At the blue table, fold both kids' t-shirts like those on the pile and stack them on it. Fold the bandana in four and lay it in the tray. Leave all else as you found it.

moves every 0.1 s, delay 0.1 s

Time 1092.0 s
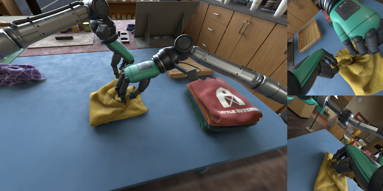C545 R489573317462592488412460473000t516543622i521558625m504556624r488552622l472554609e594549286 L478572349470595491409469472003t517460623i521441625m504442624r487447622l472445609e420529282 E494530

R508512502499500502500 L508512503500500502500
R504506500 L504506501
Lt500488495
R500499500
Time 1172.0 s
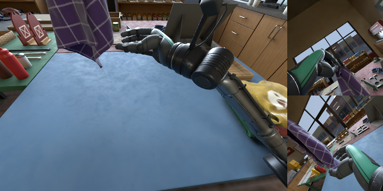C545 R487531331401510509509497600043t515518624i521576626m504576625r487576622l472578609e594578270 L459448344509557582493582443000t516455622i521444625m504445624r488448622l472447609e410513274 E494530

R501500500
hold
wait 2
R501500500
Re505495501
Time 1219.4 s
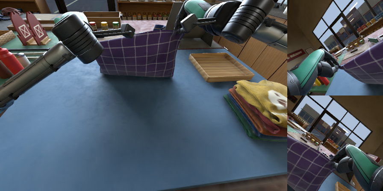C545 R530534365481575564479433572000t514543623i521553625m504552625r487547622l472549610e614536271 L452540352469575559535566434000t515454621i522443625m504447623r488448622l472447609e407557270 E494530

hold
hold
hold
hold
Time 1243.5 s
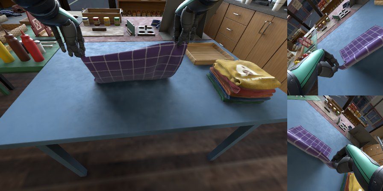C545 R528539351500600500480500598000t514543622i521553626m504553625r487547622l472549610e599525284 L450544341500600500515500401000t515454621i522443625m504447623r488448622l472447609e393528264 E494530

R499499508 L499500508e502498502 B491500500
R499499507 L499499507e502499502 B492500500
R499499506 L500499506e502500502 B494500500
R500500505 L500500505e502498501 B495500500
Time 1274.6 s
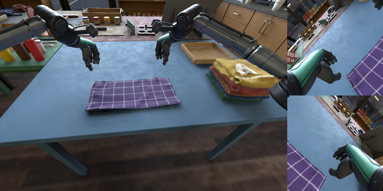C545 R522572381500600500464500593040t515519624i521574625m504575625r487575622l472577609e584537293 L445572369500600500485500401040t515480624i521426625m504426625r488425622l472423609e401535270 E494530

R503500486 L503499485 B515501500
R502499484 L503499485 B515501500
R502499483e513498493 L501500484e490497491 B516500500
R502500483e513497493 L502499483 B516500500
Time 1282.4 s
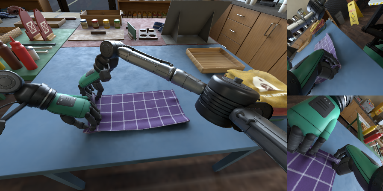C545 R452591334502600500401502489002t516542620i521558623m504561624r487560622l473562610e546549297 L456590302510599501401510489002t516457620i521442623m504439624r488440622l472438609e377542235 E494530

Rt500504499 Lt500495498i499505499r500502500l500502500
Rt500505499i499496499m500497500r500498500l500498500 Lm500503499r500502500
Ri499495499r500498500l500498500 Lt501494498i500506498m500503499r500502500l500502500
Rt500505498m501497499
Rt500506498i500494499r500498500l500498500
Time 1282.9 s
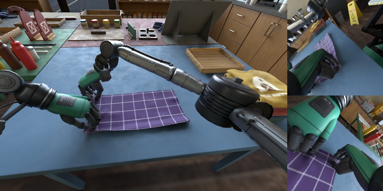C545 R452591334502600500401502489000t516543621i521558624m504559624r487557622l473559610e546549297 L456590302510599502401510489000t516457621i521442624m504442624r488443622l472442609e377542236 E494530

Lt501493498r500501500l500501500
Ri500494498m500497499
Rt500507497i500494498r500499500l500499500
Li500507498m500502500r500502500
Ll500501500
hold
Lt500492497i499508498m500503499
hold
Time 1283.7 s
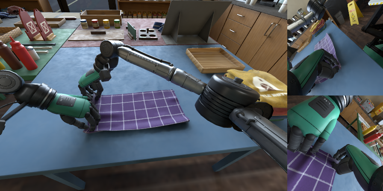C545 R452591334502600500401502489000t516543621i521557624m504557624r487554622l473556610e546549297 L456590302510599502401510489000t516457621i521442625m504443624r488445622l472444609e377542235 E494530

Lr500501499
Lt501491497i500508497l500501500
Lm500503499r500501500
Lr500501500
hold
hold
Lt501490496r500501500
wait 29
R501501500e501496501 L500499500
R502496500e502494502 L501495500
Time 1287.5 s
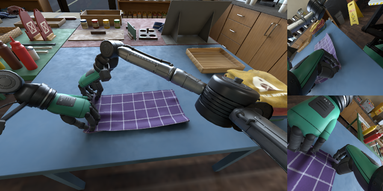C545 R452591334502600500401502489000t516543621i521557624m504557624r487554622l473556610e546549297 L456590302510599502401510489000t516457622i521442625m504444624r487446622l472445609e377542236 E494530

R503490501 L503489501500500501500
R505482500i499493498 L506483501
R507477500 L508479501500500502500i499509497
R508475501t500508498 L509478500
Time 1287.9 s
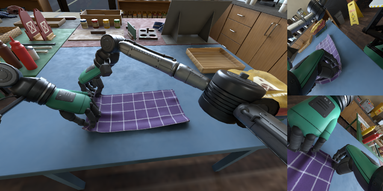C545 R454586334502600500401502489000t516543621i521557625m504557624r487554622l473556610e548546297 L458585302509600501401509489000t516457622i521442625m504444624r487447622l472445609e377541236 E494530

R509476501500500501500r500499500l500499500 L510477501500500502500
R512476502m500497499 L513477502499500502500l500501500
R515476502500499501500t501509497i500492497m500496499r500498500l500498500 L516477502499500503500e507492518
R519476502499499502500 L520476502500499503500e509490520
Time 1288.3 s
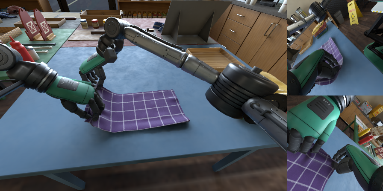C545 R458575335501600501401501489000t516543622i520557625m504557624r487554622l472556610e552543298 L463575303506600501401506489000t516457622i521442625m504444624r487447622l472445609e379539241 E494530

R522477502499499503500 L522476502500499503500e511491522
R524478503500499503500i500491497 L524479503499499503500e513492524
R524482503500499502500 L524482503500499503500
R525485503499499502500 L525485503500499503500
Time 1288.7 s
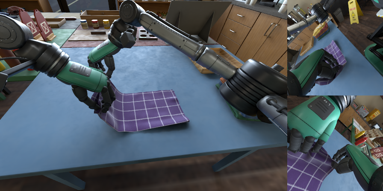C545 R467566336497600500401497487000t516543622i521557625m504557625r487552622l472554610e559541299 L472566304501600500401501487000t516457622i521442625m504444624r488447622l472446609e383536251 E494530

R526487503499499503500m500496499 L526487503500499503500
R528488503499500503500t500510496 L527488503500500504500
R528489503499500503500e524500496 L528489503500500504500
R527491503499499503500m500496498r500499500l500499500e522500496 L527491503500500503500e521489522
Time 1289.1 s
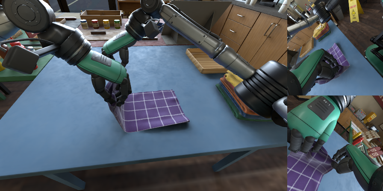C545 R479561337493600499401493487000t517543622i521557625m504556625r487552622l472554610e568541297 L483560306496600500401496487000t516457622i521442625m504444624r488447622l472446609e391532261 E494530

R525493503499499503500i499491497e519501495 L525492503500500502500
R520494502500500503500 L520493503500500502500
R514496501500500502500 L514496501
R507499500 L507499500500500501500
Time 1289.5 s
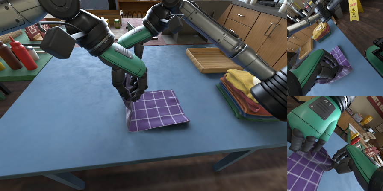C545 R488558339488599499402488486000t516543622i521557625m504556625r487551622l472553610e576541296 L492557307492600499401492487000t516457622i521442625m504444624r488447622l472446609e399528269 E494530

L502499500
L500499500
R500499500
hold
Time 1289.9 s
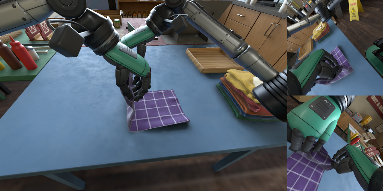C545 R489558339488599499402488486000t516543622i521557625m504556625r487551622l472553610e578542295 L494557307491600499401491487000t516457622i521442625m504444624r488447622l472446609e401527271 E494530

hold
hold
R505502501500500501500 L505502500500499501500
R511503501499500502500 L512504501
R517506502499499503500 L519506502500500502500
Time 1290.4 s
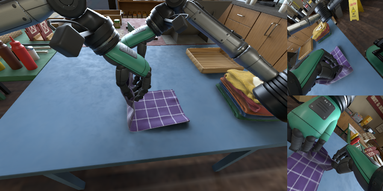C545 R490558339487599499402487486000t516543622i521557625m504556625r487551622l472553610e579542295 L494557307491600499401491486000t516457622i521442625m504444624r488447622l472446609e402527271 E494530

R521508502499499504500 L522507502499500503500
R523509503499500505500 L523509502499500504500
R523510503500500505500 L523510502500499504500
R522512503500500504500 L523512502500500504500
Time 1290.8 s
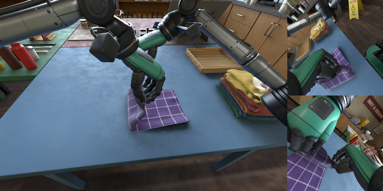C545 R498561340482598497403482486000t516543622i521557625m504556625r487551622l472553610e585546292 L503560308487599498402486486000t516457622i521442625m504444624r488447622l472446609e409526277 E494530

R522515502499500504500 L522514502500500504500
R522517502499499505500 L522517503500500503500e523499510
R522519503499499505500e515509489 L523518503500500503500
R521519503499500504500 L522518502500500504500
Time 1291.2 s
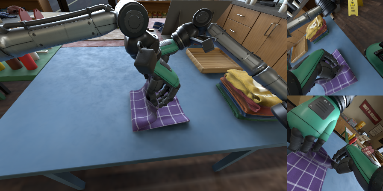C545 R507567341475597497404475486000t516543622i521557625m504556625r487551622l472553610e591551287 L512566309481598497403480486000t516457622i521442625m504444624r488447622l472446609e420526282 E494530

R519517502499500504500 L520517501500500504500
R518518501499500504500 L518518501500500503500
R517517502499500505500 L517517502500500503500
R516517502499500505500 L516516502499500503500
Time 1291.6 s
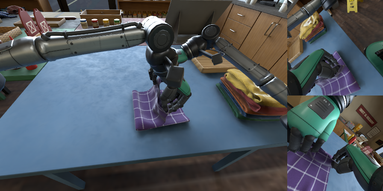C545 R515575342469595495406468486000t516543622i521557625m504556625r487551622l472553610e596554283 L521574311475597497404475486000t516457622i521442625m504444624r488447622l472446609e430527285 E494530

R515515502499500504500 L515515501500500503500
R511512501500500503500 L512512501500500503500
R508509500500500502500 L509509500500500502500
R504505500
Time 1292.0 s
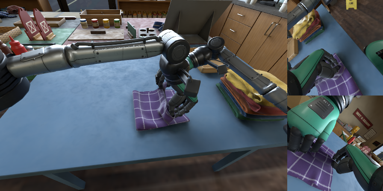C545 R521581343463593494408462486000t516543622i521557625m504556625r487551622l472553610e599558280 L526581311470595496406470486000t516457622i521442625m504444624r488447622l472446609e438529286 E494530

L501501500
hold
hold
R500499500500500501500
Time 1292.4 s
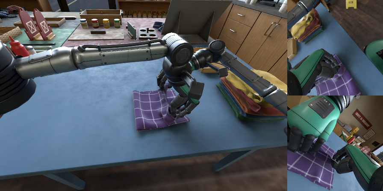C545 R522582343462592494409462486000t516543622i521557625m504556625r487551622l472553610e599558279 L528582312470595496406469486000t516457622i521442625m504444624r488447622l472446609e440529286 E494530

hold
hold
R500500499
hold
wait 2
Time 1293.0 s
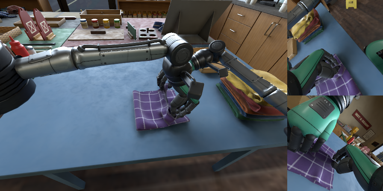C545 R522582343461592494409461486000t516543622i521557625m504556625r487551622l472553610e599559279 L528582312470595496406469486000t516457622i521442625m504444624r488447622l472446609e440529286 E494530

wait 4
Re502494501
Re506486501
R500499500e507480502
Re507479502
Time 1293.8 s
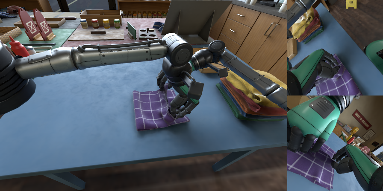C545 R522583343461592494409461486000t516543622i521557625m504556625r487551622l472553610e600556279 L528582312470595496406469486000t516457622i521442625m504444624r488447622l472446609e440529286 E494530

Re506479502
Re505480502
Re504480502
Re503480502
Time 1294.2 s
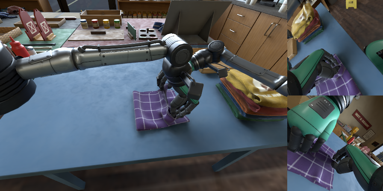C545 R522583343461592494409461486000t516543622i521557625m504556625r487551622l472553610e603547280 L528582312470595496406469486000t516457622i521442625m504444624r488447622l472446609e440530286 E494530

Re502480502
R499499499e501480502
Re499481503
hold
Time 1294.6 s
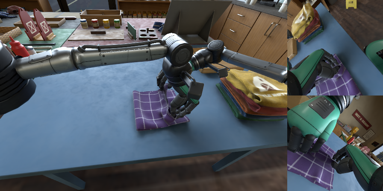C545 R522583343461592494409461487000t516543622i521557625m504556625r487551622l472553610e604539281 L528582312470595496406469486000t516457622i521442625m504444624r488447622l472446609e440529286 E494530

hold
hold
hold
hold
hold
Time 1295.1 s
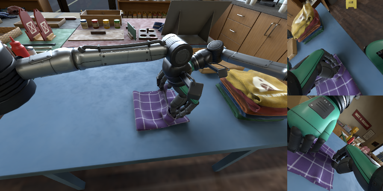C545 R522583343461592494409461486000t516543622i521557625m504556625r487551622l472553610e603536282 L528582312470595496406469486000t516457622i521442625m504444624r488447622l472446609e440530287 E494530

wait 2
R501500500 L501500499
R503501500 L503501500
R506502501 L506503500
R509504501 L510504501
R511504501500500499500 L512504501500500499500
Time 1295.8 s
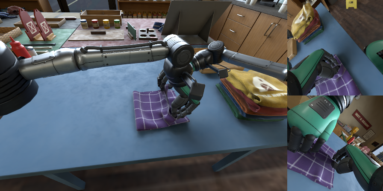C545 R523583344462592494409461486000t516543622i521557625m504556625r487551622l472553610e604536281 L529583312470595496406469486000t516457622i521442625m504444624r488447622l472446609e441530287 E494530

R512504502e503506497 L511503501
R511503502500500499500e503507497 L510503501500500499500
R509503501500500497500t500506498i499494498m500498499r500502500l500502500e502503498 L509502501501500498500t500495499i500506498m500501500r500499500l500498500
R507501501501500495500t499497501i500499499m500501500r500506500l500505500 L508500501501500496500t499504501i500501499m500498500r500495500l500494500
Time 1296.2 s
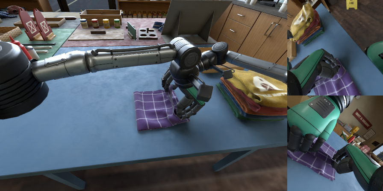C545 R529585344463593495408462487000t516543622i521557625m504556625r487551622l472553610e605538280 L534584312471596495405471486000t516457622i521442625m504444624r488447622l472446609e446531287 E494530

R506500500501500494500t499486502i500508500m500509500r500513500l500512500 L507499500501500495500t499515502i500492500m500490501r500489500l500489500
R507500500501500494500t499491502i500503500m500504500r500507500l500505499 L506500500501500495500t499510502i500497500m500496500r500494500l500494500
R509500501501500493500t499488502i500508501m500508501r500509500l501506499 L510500501501500495500t500512502i500492501m500493501r500491500l500493500
R512500501501500493500t500496500i500502500m500502500r500503500l500504500 L513499502500500495500t500504500i500498500m500498500r500496500l501496500e503501499
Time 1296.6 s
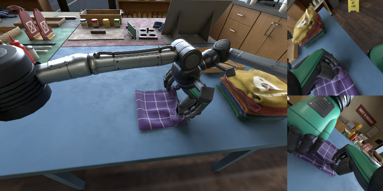C545 R531585345470595496406469486013t515533624i521561625m504562625r487561622l472562609e605537280 L537584313477597497404476486015t515467624i521438625m504437625r487438622l472437609e445532287 E494530

R514499501501500494500t500493500i500507500m500507500r500507500l500509500 L516499502500500495500t500506500i500494500m500494500r500493500l501493500
R516499501501500494500t500499500i500501500m500501500r500501500l500503500 L517499502501499495500t500501500i500499500m500499500r500499500l500498500
R516500501500500494500t500496500i500505500m500504500r500504500l500506500 L518499501501499495500t500504500i500496500m500496500r500496500l500496500
R515499502501500494500t500498500i500502500l500503500 L517499502501500495500
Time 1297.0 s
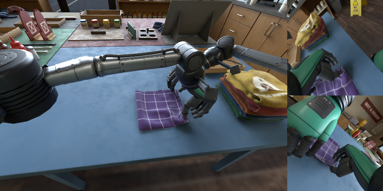C545 R538586345479598497403479486025t515527624i521567625m504567625r487567622l473568609e606535279 L544585314484599497402483485025t515473624i521433625m504433625r487432622l473431609e448534287 E494530

R513499502501500494500t500496500i500504500m500504500r500504500l500504500 L513499502501500495500t500504500i500496500m500497500r500497500l500496500
R509498502501500495500t500498500i500501500m500502500r500502500 L508497500501500495500
R506492502500501495500t500496500i500504500m500504500r500504500l500504500 L502491499501499494500t500504500i500497500m500497500r500497500l500496500
R504483501500502495500t500498500i500502500m500502500r500502500l500502500 L497485498501498494500
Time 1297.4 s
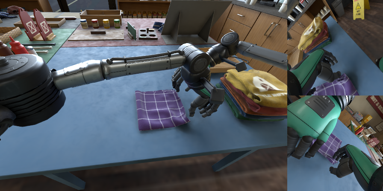C545 R543586346487599498402487486030t515524624i521570625m504570625r487570622l473572609e607534279 L550584314491600499402490485031t515476624i521430625m504430625r487430622l472428610e451535287 E494530

R502473501501504496500t500494500i500506500m500505500r500505500l500505500 L495477497501496494500t500505500i500495500m500495500r500495500l500495500
R502468501501505497500t500498500i500502500m500502500r500502500l500502500e502485497 L494472496501495494500t500502500i500498500m500498500r500498499l500498500e482487500
R502470501500505497500t500495500i500505500m500505500r500505500l500505500e501485498 L494473495501495495500t500504500i500495500m500495500r500495499l500496500
R501475500500504498500e500489500 L495478496501496496500t500503500r500497500
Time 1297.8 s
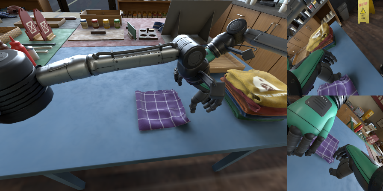C545 R545574347493600500401493491039t515520624i521574625m504574625r487575622l473577609e607528278 L548574313501600501402501479040t515481624i521426625m504426625r487426622l472423610e442531287 E494530

R500486500 L497488498
hold
hold
hold
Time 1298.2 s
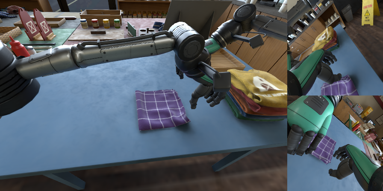C545 R545569347495600500400495494045t515517624i521577625m503577625r487578622l473580609e608526277 L547569312503600501403503477046t515483624i521422625m504422625r487422622l472421610e441530287 E494530

hold
R499500500 L499499500 B500499500
R497500501 L497500501 B499498500
R495500502 L496500502 B498496500
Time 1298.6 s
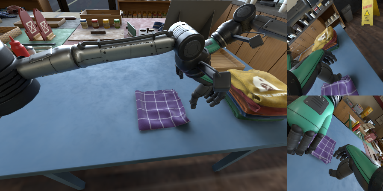C545 R545569348495600500400495494045t515517624i521577625m503577625r487578622l473580609e608526277 L547569313503600501403503477046t515483624i521422625m504422625r487422622l472421610e441530287 E494530

R494499502 L494500502 B496494500
R492499503 L492499502 B495492500
R491499503 L490499503 B495490501
R489499504 L489499504 B495489501
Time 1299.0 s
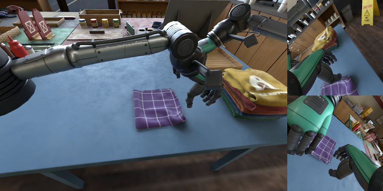C545 R542569349495600500400495494045t515517624i521577625m503577625r487578622l473580609e605526279 L544569314503600501403503477046t515483624i521422625m504422625r487422622l472421610e438531287 E494530

R488500506 L488500506 B494488500
R487500506 L487500506 B493488500
R486499505 L486499505 B493487501
R485499504 L485499505 B492486501
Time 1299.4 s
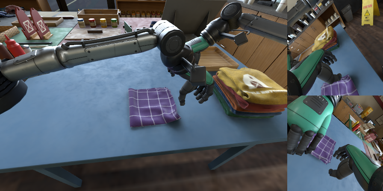C545 R536569351494600500400494494045t515517624i521577625m503577625r487578622l473580609e601526283 L538569316503600501403503477046t515483624i521422625m504422625r487422622l472421610e433532286 E494530

R485500505 L485500506 B492485500
R487500506 L486501506 B492485500
R486500506e490496506 L486500505 B493486501
R486500506 L486500505 B493487501
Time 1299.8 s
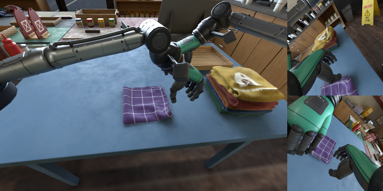C545 R530569353494600500400494494045t515517624i521577625m503577625r487578622l473580609e597526286 L532569318503600501403503477046t515483624i521422625m504422625r487422622l472421610e428533285 E494530

R486499505 L486499506 B493487500
R487499505 L487499505e491499497 B493488500
R489499504 L489499504e491498497 B494489501
R490500503 L490500504e493499498 B495490501
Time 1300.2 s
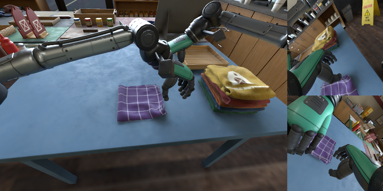C545 R525569356494600500400494494045t515517624i521577625m503577625r487578622l473580609e593525289 L527569321503600501403503477046t515483624i521422625m504422625r487422622l472421610e424533284 E494530

R491501503 L491501504 B495491500
R493500503 L493500503 B496493500
R495499502 L496499501 B498495500
R497499501 L497499500 B499497500
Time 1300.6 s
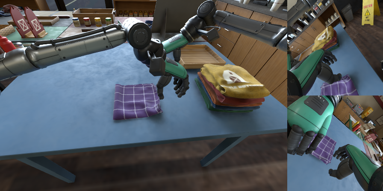C545 R522569357494600500400494494045t515517624i521577625m503577625r487578622l473580609e590525290 L523569322503600501403503477046t515483624i521422625m504422625r487422622l472421610e422533283 E494530

hold
hold
hold
R500499497500502500500 L494500499500497500500
